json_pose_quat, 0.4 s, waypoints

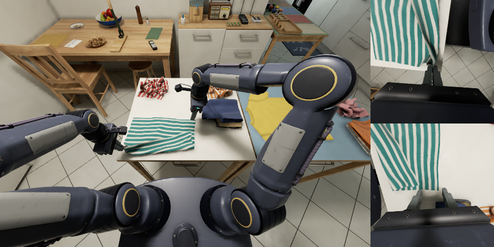R 459 -36 912, 0 14 -99, 100 0 0, 50. L 285 286 890, 7 -9 -99, -100 1 -7, 2. Base. Head 0 56. Camera 43 1 1441, 56 0 -83, 0 -100 0
{"right": {"position": [0.459, -0.036, 0.912], "rotation": [0.051, -0.706, -0.705, -0.050], "gripper": 0.050}, "left": {"position": [0.285, 0.286, 0.890], "rotation": [0.009, 0.703, -0.709, 0.056], "gripper": 0.002}, "base": [0.000, 0.000, 0.000], "head": [-0.001, 0.979]}

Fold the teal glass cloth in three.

{"right": {"position": [0.460, -0.036, 0.912], "gripper": 0.051}, "left": {"position": [0.275, 0.285, 0.889], "rotation": [-0.026, 0.699, -0.708, 0.098], "gripper": 0.000}}
